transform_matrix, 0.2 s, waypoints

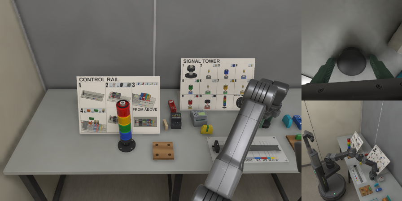R 365 -648 16, 0 0 -100, 12 -99 0, 75. Base. Camera -155 313 918, 69 -35 -64, -45 -89 0
matrix: 0.993 0.118 0.005 0.365 0.118 -0.993 0.003 -0.648 0.005 -0.003 -1.000 0.016; gripper: 0.075
base: 0.000 0.000 0.000

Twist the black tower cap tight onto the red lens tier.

gripper: 0.052
